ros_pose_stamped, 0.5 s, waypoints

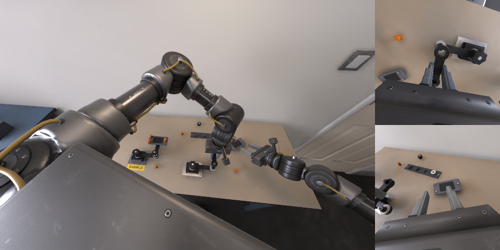R 541 -118 111, 48 66 -58, 81 -59 0, 43. L 425 24 105, 0 0 -100, -35 94 0, 20. Head 25 52. Camera 119 30 707, 56 27 -78, 43 -90 0
right_pose: {position: {x: 0.5415, y: -0.1181, z: 0.1105}, orientation: {x: -0.792, y: -0.401, z: -0.411, w: 0.208}}
right_gripper: {position: 0.0430}
left_pose: {position: {x: 0.4251, y: 0.0241, z: 0.1053}, orientation: {x: 0.177, y: -0.984, z: -0.001, w: 0.000}}
left_gripper: {position: 0.0199}
head: {pan: 0.440, tilt: 0.900}

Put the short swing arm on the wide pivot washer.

right_pose: {position: {x: 0.5414, y: -0.1171, z: 0.1107}, orientation: {x: -0.792, y: -0.402, z: -0.411, w: 0.208}}
left_pose: {position: {x: 0.4246, y: 0.0213, z: 0.0937}, orientation: {x: 0.172, y: -0.985, z: 0.000, w: 0.000}}
left_gripper: {position: 0.0114}
